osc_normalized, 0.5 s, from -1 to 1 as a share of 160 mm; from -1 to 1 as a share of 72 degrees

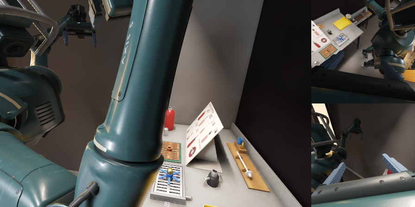R 347 -215 651, -6 99 -13, 96 9 27, 110. L 239 242 617, 1 -67 -74, -100 1 -2, 110. Base. Camera 274 -576 573, 39 87 -31, 92 -40 4

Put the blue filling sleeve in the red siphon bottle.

[0.000, 0.000, 0.000, 0.000, 0.000, 0.000, -1.00, 0.000, 0.000, 0.000, 0.000, 0.000, 0.000, -1.00, 0.200, 0.014, 0.052]
